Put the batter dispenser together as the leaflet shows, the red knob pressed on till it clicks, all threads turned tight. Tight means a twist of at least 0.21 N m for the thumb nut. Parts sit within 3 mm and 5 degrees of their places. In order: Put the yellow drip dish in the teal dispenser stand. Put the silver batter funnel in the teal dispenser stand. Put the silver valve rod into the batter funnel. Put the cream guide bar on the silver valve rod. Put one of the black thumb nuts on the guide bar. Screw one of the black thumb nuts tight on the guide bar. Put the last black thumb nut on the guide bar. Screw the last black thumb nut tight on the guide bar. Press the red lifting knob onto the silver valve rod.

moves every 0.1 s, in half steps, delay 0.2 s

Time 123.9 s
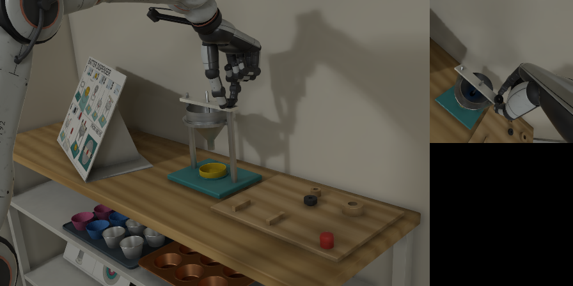C518 R501574553501600500561500579015t521541677i522592678m509563599r486559589l470557580e431506434

Rt482508500i517492500
Rt485510500i513491500
Rt495511500i504490499
Rt506513499i496488497
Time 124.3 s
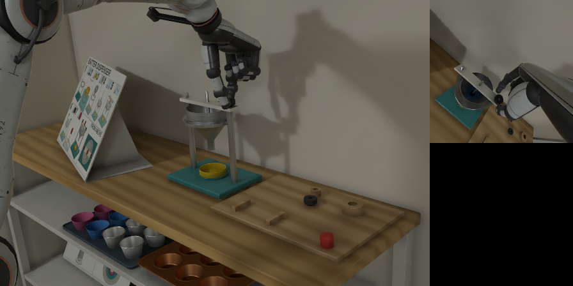C518 R501574553501600500561500579011t504544677i539589678m509563599r486559589l470557580e431506435

Rt512515498i492485496
Rt514509499i494490497
Ri495491497
Rt514508499i494492497
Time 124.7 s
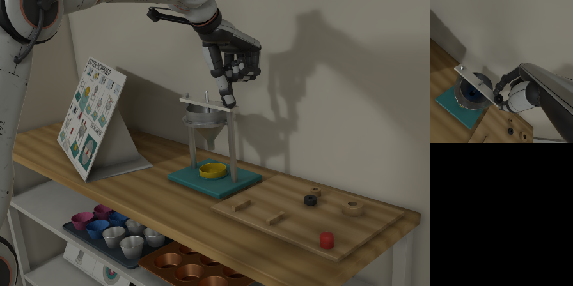C518 R501574553500600500561500579000t503553677i539579677m509563599r486559589l470557580e431506435

Rt515508498i493492496
Rt517509498i492492496
Rt519510497i493492496
Rt520511497i493491496
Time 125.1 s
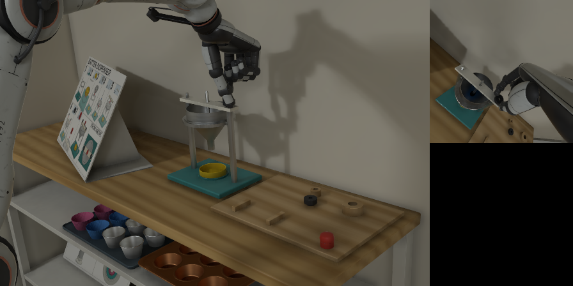C518 R501574553500600500561500579001t503550676i535581678m509563599r486559589l470557580e431506435

Rt520512497i494489496
Rt520513497i495488496
Rt515513497i497488496
Rt514506499i498496498
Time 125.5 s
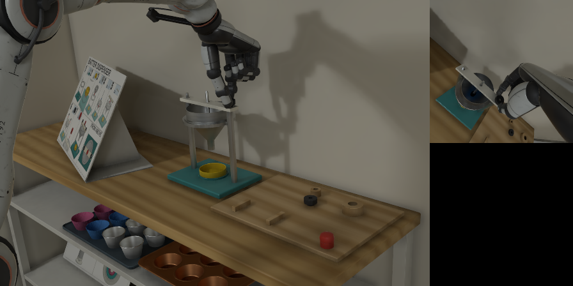C518 R501574553500600500560499580007t507546676i526585678m509563599r486559589l470557580e431506435

Rt514496501i498505500
Rt513493501i498508500
hold
hold
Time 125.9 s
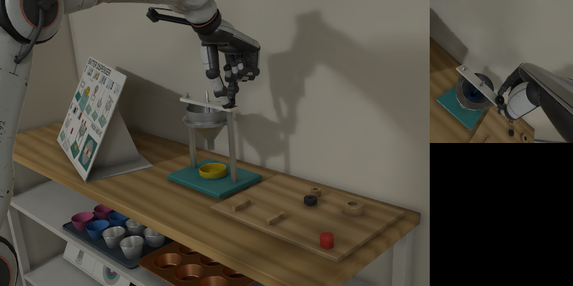C518 R501574553500600500560499580012t518543676i523590678m509563599r486559589l470557580e431506434

hold
hold
Rm500500501
Rt501500500i499501500m500500503r500499502l500499502
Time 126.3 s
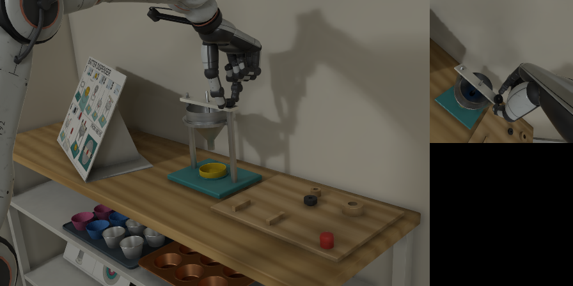C518 R501574553500600500561500579019t520539676i522594678m509563599r486559589l470557580e431506434

Rr500498505l500498504
Rt501501500i499500500m500499505
R500498497t500504500i499496500
R500500497i500496500
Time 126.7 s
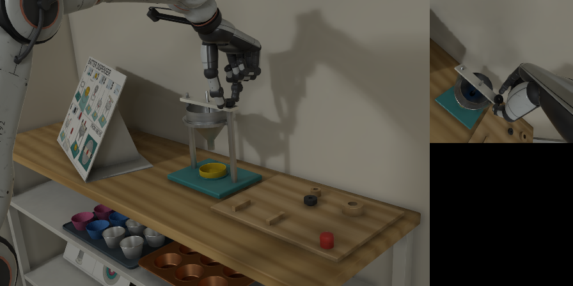C518 R501574553501600500561500579019t521539676i522595678m509562603r486557593l470555584e431506435

Rt500504500i500496500
R499498498t500503500i500496500
Rt500499500i500496500
Ri500495500
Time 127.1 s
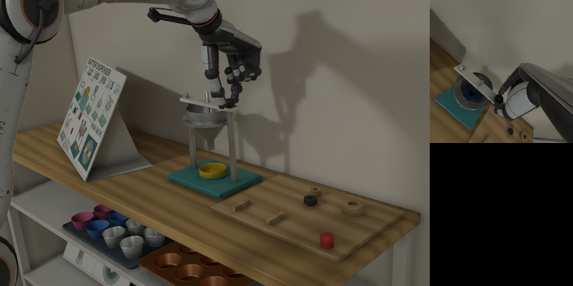C518 R501574553501600500561500579012t521542677i522590678m509562605r486557594l470555584e431506435

Rt500504499i500496499
Rt501515497i502487496m500500497r500500497l501501497
Rt502525493i504478492m500499495r500500496l501501496
Rt503527491i505475490r500500496
Rt502527491i504474490m500500495r500500496l501501496
Rm500500495r500500496
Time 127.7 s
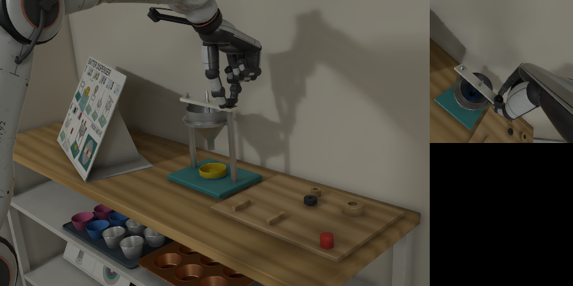C518 R501574553501600500561500579009t522544676i522587678m509562602r486557590l470556581e431506435

Ri504474491m500500496r500501496l500501497
Rm500500496r499501496l500500497
R498496497500508500500m500500496r499501496l500501497
R498496497500520500500m500500496r500501496l500501497
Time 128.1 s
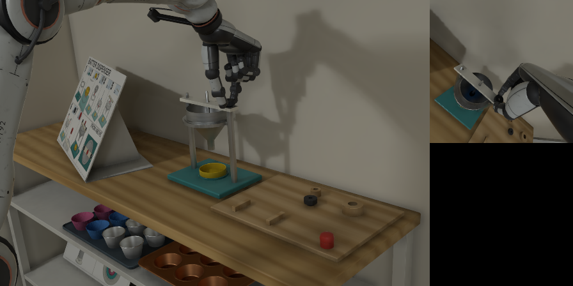C518 R501574553501600500561500579009t522544676i522587678m509562597r486557586l470557577e431506435

R500496497500526500500m500501496r500501497l500501497
R500496497500528500500
R499496496500528500500t505526491m500502498r499502498l500501499
R499496496500528500500
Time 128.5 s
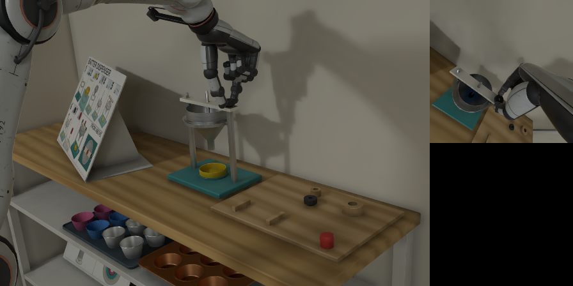C518 R501574553500600500571500571009t519545676i522587678m510562592r486558581l469559573e430506436

R499496496499528498500t509526492r499502499
R501496494499528498500
R501496494499528498500
R501496494499528498500t512527492i503476491
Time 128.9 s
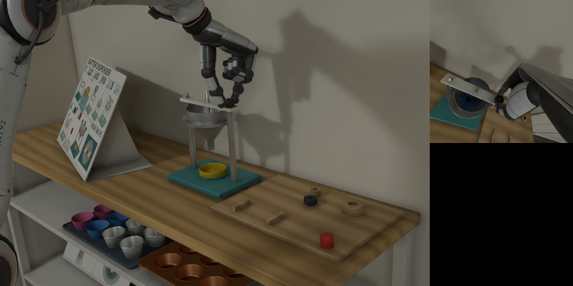C518 R501574553500600501585500552009t516545676i523587678m510564590r485560579l469560572e429507438

R499498496500494500500
Rt514527491
hold
R498498497500500500500
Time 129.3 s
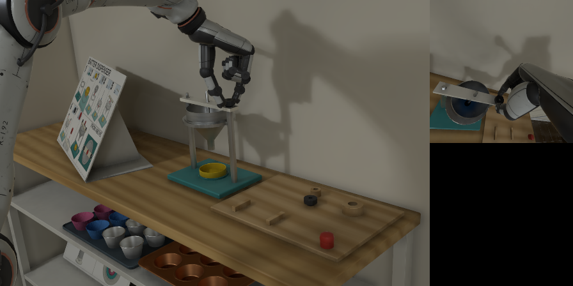C518 R501574553500600501589499545009t515545676i523586678m510564590r485561579l469560572e428508439

hold
R499496496500504500500t513528491
R499496496500512500500
R498496497500514500500
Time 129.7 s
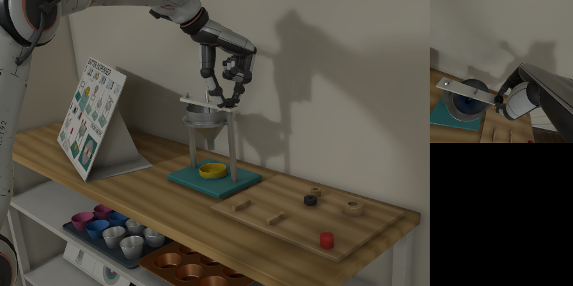C518 R501574553500600501587499548009t517545676i523586678m510564590r485561579l469560572e429507439

R499496498500510500500t514528491
hold
hold
Rt511519495i502485495
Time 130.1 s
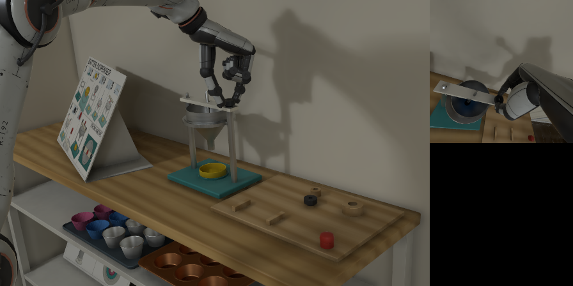C518 R501574553500600501590499543009t516544676i523586678m510564590r485561579l469560572e429508440

Rt502504499i500496499
R498494497t500499500i500501500
R498492497t500499500
R499484496t501498500i500502500
R499476496t501498500i500502500
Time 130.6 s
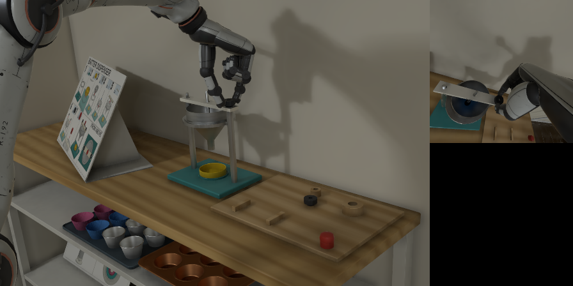C518 R501574553500600501590499543012t515543676i523588678m510564590r485561579l469560572e428508440

R499464496t502494500i499507500m500500503r500499502l500499502
R498454497t503492500i499509500m499501506r501496505l501497507
R498458497t504494500i499507500m499499507r500498508l501498505
R498472497m500496507r500499505l501498507
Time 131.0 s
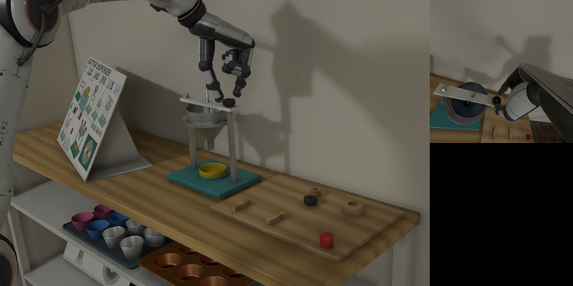C518 R502569553500600501591499542017t516540676i523592678m510564590r485560580l469559573e428508440

R499486498t502499500m500497507r500500503l501499506
Rm500500507r500500503l501498504
Rr500500503l501500502
Rm500501503r500500503l501500502
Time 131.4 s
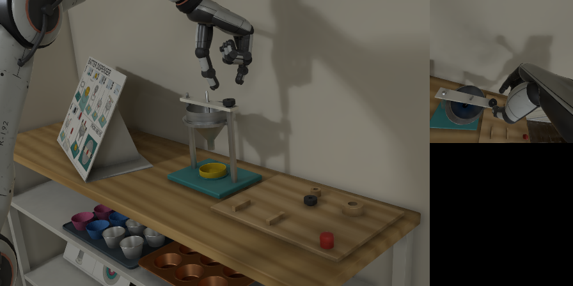C518 R501563553500600501591499542025t521534676i522599678m509561601r486557588l469556583e429508441

R501498494r500500503
R507506487500502500500r500500503
R517518479500506500500
R530536464500510500500
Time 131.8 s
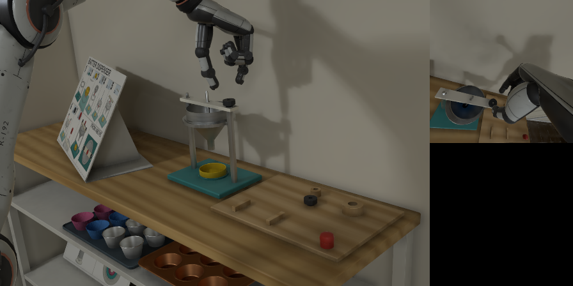C518 R502563553500600501591499542025t521534676i522599678m509562605r486557592l470555585e429508440

R543552451500514500500
R551562442500516500500
R551564439500516500500
R551562439500516500500
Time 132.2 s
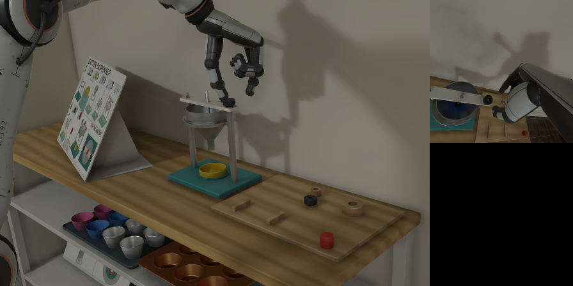C518 R509572545500600501594500535025t521534676i522599678m509562605r486557593l470556585e430507437

R553564438500518500500
R552566441499518498500
R551564439499516498500
R553566438499518498500
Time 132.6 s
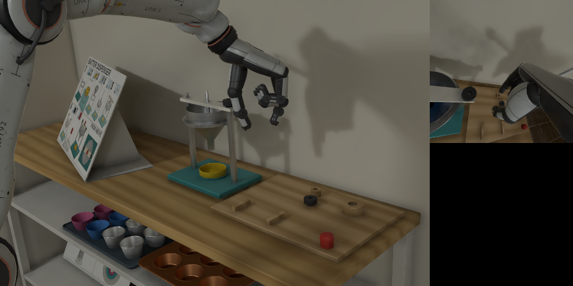C518 R521587532499600501597501523025t521534676i522599678m509562605r486557593l470556585e433506434

R551564439499518498500
R549564443499516498500
R546556448500514497500
R535548457500512500500
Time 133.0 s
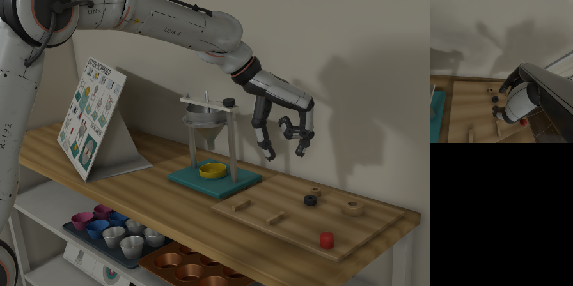C518 R531600521499600500599501511025t521534676i522599678m509562605r486557593l470556585e437507434

R522534470
R513520484500502497500
R504510492
R499502496
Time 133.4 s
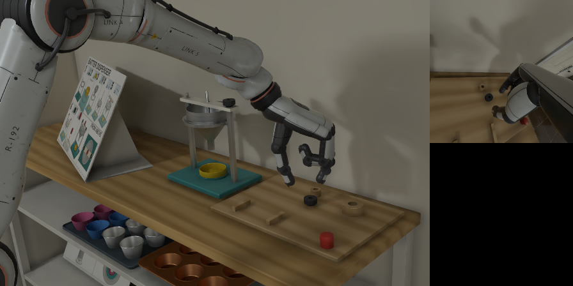C518 R539611512499600500600501504025t521534676i522599678m509562605r486557593l470556585e441509434

hold
hold
hold
hold
hold
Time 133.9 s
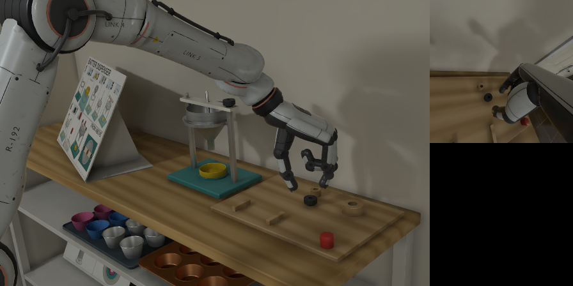C518 R540612512500600500600500503025t521534676i522599678m509562605r486557593l470556585e441509434

R502504503
R506512511
R508524519498502501500
R509532524
R506536518
R502532509
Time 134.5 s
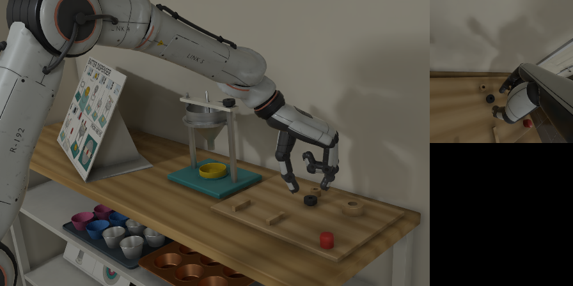C518 R541616515499600499600501502025t521534676i522599678m509562605r486557593l470556585e445513439

R498524501
R499514498
hold
hold
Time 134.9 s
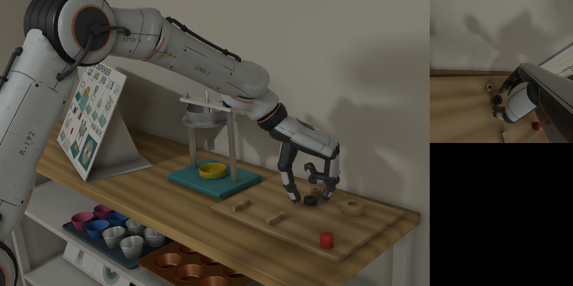C518 R542623517499600499600501502025t521534676i522599678m509562605r486557593l470556585e446516441

Ri499500500
hold
Rt501502500i500497500
Rt501504500i500495500
Ri500495500
Rt500503501i500495500
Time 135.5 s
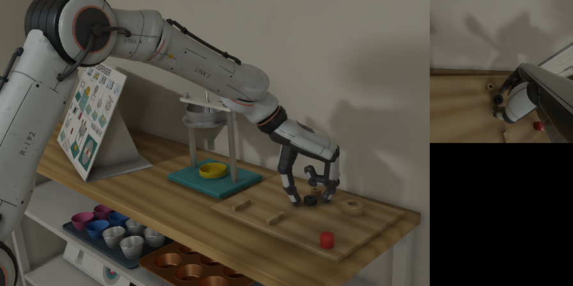C518 R542623517500600500600500502025t521534676i521599678m509562605r486557593l470556585e446516441

Rt500503501i500494500
Rt500504500i500494500
Rt499506500i500494500
Rt500506500i501494500
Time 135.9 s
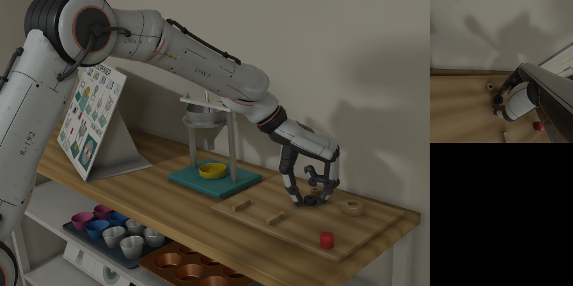C518 R542623517500600500600500502016t522539677i522591678m509562605r486557593l470556585e446516441

Rt500501500i500498500
Rt501505498i501493498m500500499r500500499l500500499
R499500498t501511497i501488496m500500495r500500496l500500496
Rt501516496i502485495l501500496
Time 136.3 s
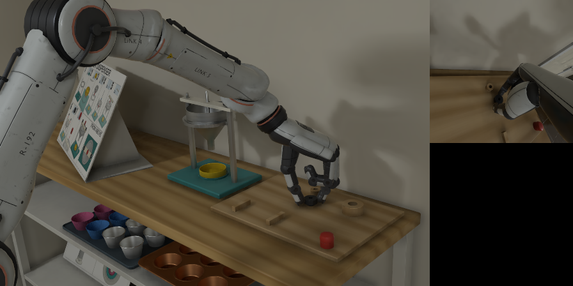C518 R542623517500600500600500502012t521542677i522587679m509562605r486557593l470556585e446516441

Rm500500495r500500496l501501496
Rt502517496i503485496m500500496r500500496l501501496
Rm500500496r500501496
Ri502485495m500500496r500501496l500501497
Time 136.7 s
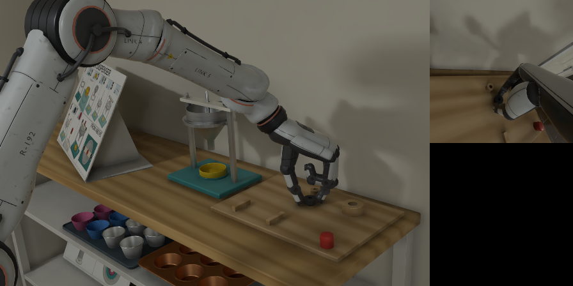C518 R542623517500600500600500502010t521543677i522586678m509562599r486557588l470556579e446516441

Rt502516496m500500496r500501496l500501497
Rm500500496r499501496l500501497
R499488496m500500496r499501497l500501497
R498474497m500501496r499501497l500501497
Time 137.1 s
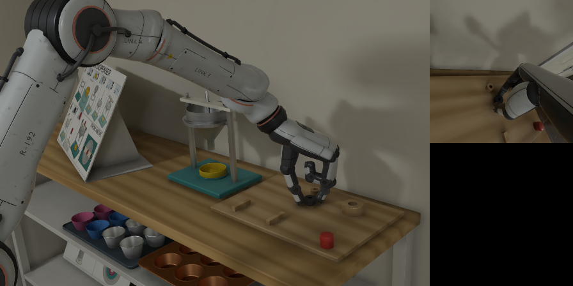C518 R542623517500600500600500502010t521543677i522586678m509563593r486558583l470558575e446516441

R489452499500496500500
R476438501500490500500r500502499l500501499
R457428504500482500500
R439428507500476500500
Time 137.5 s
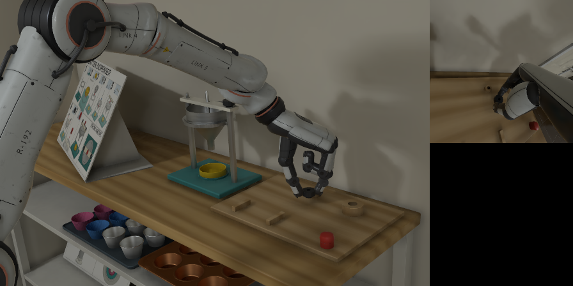C518 R540615517500600500600500506011t521543677i522586678m510564590r486559580l469559573e443512438

R428426509500472500500
R421426509500470500500
R421428509500468503500
R421428509500468503500
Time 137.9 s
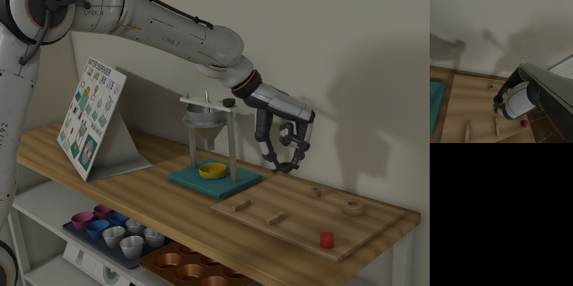C518 R527602519501600500597499523011t521543677i522586678m510564590r486560580l469560572e435506431

R420428512500468503500
R422430518500468503500
R425432531500468503500
R430438543500468503500
